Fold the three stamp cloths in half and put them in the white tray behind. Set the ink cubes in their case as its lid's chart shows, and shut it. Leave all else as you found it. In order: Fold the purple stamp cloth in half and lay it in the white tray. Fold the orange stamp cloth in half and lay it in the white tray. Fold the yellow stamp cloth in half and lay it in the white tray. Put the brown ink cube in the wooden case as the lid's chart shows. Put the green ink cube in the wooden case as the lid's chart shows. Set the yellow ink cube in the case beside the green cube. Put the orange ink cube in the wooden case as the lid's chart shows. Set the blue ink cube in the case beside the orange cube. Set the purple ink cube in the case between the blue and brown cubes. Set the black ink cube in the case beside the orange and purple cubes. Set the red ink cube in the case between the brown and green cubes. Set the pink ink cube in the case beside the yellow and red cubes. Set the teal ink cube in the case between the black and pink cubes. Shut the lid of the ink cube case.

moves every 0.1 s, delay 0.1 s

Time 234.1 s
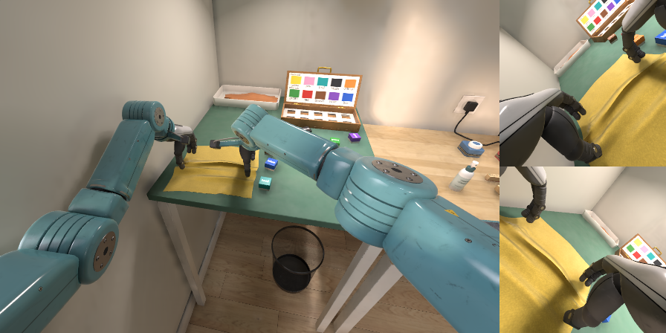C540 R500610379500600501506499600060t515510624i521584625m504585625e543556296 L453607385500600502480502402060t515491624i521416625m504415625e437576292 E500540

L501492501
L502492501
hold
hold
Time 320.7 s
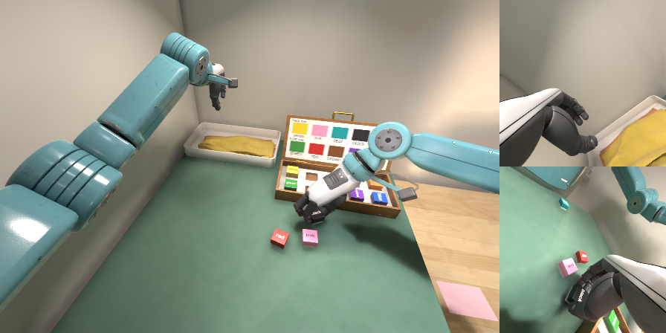C540 R540607331497599514403500476028t515524625i522566626m504568625e611552280 L480567399504594533490533406033t515477624i521429625m504429625e443553299 E500540

R512477511500506500500
R519476518500508500500
R525482523500511500500
R528490525500512500500e504492496
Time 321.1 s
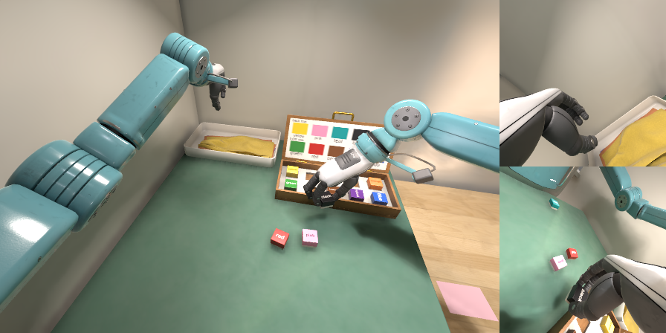C540 R545599335498599514401500484028t515524625i522566626m504568625e612548279 L480567399504594533490533406033t515477624i521429625m504429625e443553299 E500540

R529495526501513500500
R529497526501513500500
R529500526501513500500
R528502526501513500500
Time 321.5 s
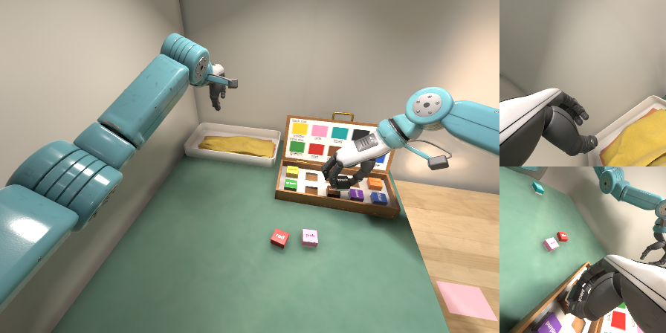C540 R559596347500599515400500505028t515524625i522566626m504568625e613546279 L480568399504594533490533406033t515477624i521429625m504429625e443553299 E500540

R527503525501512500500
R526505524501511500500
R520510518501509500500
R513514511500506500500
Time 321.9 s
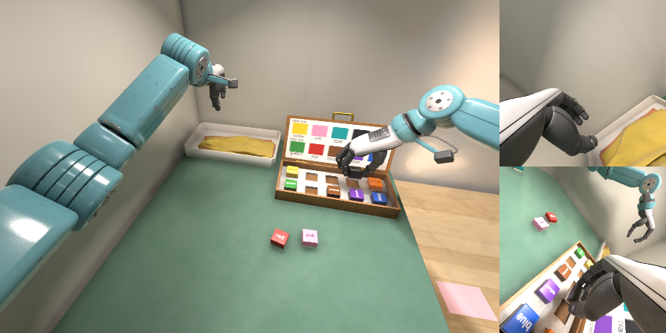C540 R571598358502599515402499522028t515524625i522566626m504568625e612548280 L480568399504594533490533406033t515477624i521429625m504429625e443553299 E500540

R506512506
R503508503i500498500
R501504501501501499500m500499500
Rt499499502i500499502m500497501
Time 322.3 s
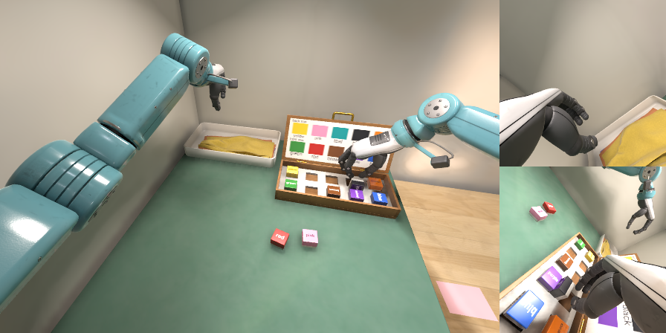C540 R573602360503599515403499525015t516533623i521559624m504566624e610550281 L480568399504594533490533406033t515477624i521429625m504429625e443553299 E500540

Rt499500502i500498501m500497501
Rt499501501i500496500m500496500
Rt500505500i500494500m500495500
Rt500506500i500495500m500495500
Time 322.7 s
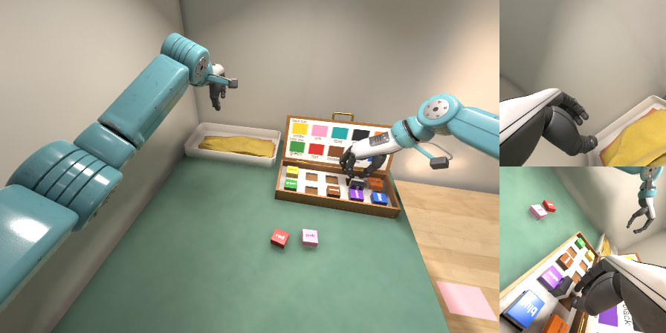C540 R573602360504599516403499526011t515533625i521556625m504562625e610550281 L480568399504594533490533406033t515477624i521429625m504429625e443553299 E500540

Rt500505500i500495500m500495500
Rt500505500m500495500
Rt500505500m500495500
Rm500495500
